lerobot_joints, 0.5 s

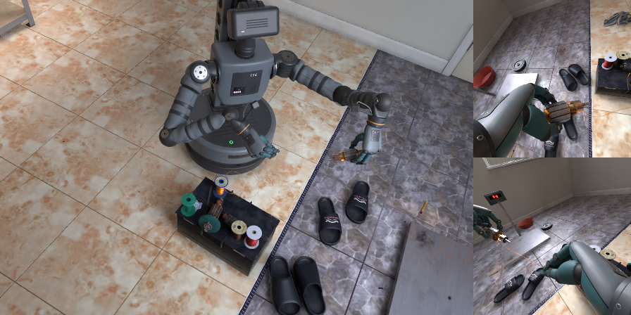R joints 45 36 -49 137 33 -71 102, 404 37 427, 9 79 -60, 99 -11 1, 0, tips 17 44 125, 25 49 125, 7 48 126, -10 43 56, -22 42 51. L joints 81 42 -31 65 66 -107 5, 521 297 489, -24 -16 -96, -96 17 22, 35, tips 15 -22 124, 24 -73 125, 5 -70 125, -10 -43 56, -22 -42 51. Torso joints 115. Camera 1254 -508 1595, -57 26 -78, 29 95 11
{"right_j1.pos": 45.3, "right_j2.pos": 36.4, "right_j3.pos": -48.8, "right_j4.pos": 136.9, "right_j5.pos": 32.6, "right_j6.pos": -71.4, "right_j7.pos": 102.1, "right_grip.pos": 0, "right_thumb_x.pos": 16.6, "right_thumb_y.pos": 43.7, "right_thumb_z.pos": 125.2, "right_index_x.pos": 25.2, "right_index_y.pos": 48.8, "right_index_z.pos": 125.1, "right_middle_x.pos": 7.0, "right_middle_y.pos": 47.7, "right_middle_z.pos": 126.0, "right_ring_x.pos": -9.8, "right_ring_y.pos": 42.6, "right_ring_z.pos": 55.6, "right_little_x.pos": -22.1, "right_little_y.pos": 42.1, "right_little_z.pos": 50.9, "left_j1.pos": 80.8, "left_j2.pos": 42.3, "left_j3.pos": -31.5, "left_j4.pos": 64.6, "left_j5.pos": 65.6, "left_j6.pos": -106.5, "left_j7.pos": 5.4, "left_grip.pos": 36, "left_thumb_x.pos": 15.4, "left_thumb_y.pos": -21.8, "left_thumb_z.pos": 124.3, "left_index_x.pos": 24.4, "left_index_y.pos": -72.6, "left_index_z.pos": 125.5, "left_middle_x.pos": 5.2, "left_middle_y.pos": -70.3, "left_middle_z.pos": 125.3, "left_ring_x.pos": -10.3, "left_ring_y.pos": -43.2, "left_ring_z.pos": 55.7, "left_little_x.pos": -22.0, "left_little_y.pos": -41.8, "left_little_z.pos": 51.1, "t1.pos": 114.7}

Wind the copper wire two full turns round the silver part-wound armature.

{"right_j1.pos": 50.7, "right_j2.pos": 33.8, "right_j3.pos": -52.0, "right_j4.pos": 137.8, "right_j5.pos": 28.0, "right_j6.pos": -79.8, "right_j7.pos": 99.6, "right_grip.pos": 0, "right_thumb_x.pos": 16.1, "right_thumb_y.pos": 56.8, "right_thumb_z.pos": 120.7, "right_index_x.pos": 22.2, "right_index_y.pos": 41.9, "right_index_z.pos": 122.3, "right_middle_x.pos": 5.8, "right_middle_y.pos": 41.5, "right_middle_z.pos": 122.5, "right_ring_x.pos": -9.9, "right_ring_y.pos": 42.0, "right_ring_z.pos": 55.9, "right_little_x.pos": -21.5, "right_little_y.pos": 41.3, "right_little_z.pos": 51.2, "left_j1.pos": 84.9, "left_j2.pos": 39.4, "left_j3.pos": -34.1, "left_j4.pos": 56.3, "left_j5.pos": 63.6, "left_j6.pos": -107.9, "left_j7.pos": 1.7, "left_grip.pos": 21, "left_thumb_x.pos": 18.9, "left_thumb_y.pos": -53.6, "left_thumb_z.pos": 113.3, "left_index_x.pos": 22.3, "left_index_y.pos": -54.5, "left_index_z.pos": 120.5, "left_middle_x.pos": 5.1, "left_middle_y.pos": -57.6, "left_middle_z.pos": 121.1, "left_ring_x.pos": -10.6, "left_ring_y.pos": -42.6, "left_ring_z.pos": 56.0, "left_little_x.pos": -21.3, "left_little_y.pos": -40.9, "left_little_z.pos": 51.9, "t1.pos": 114.9}
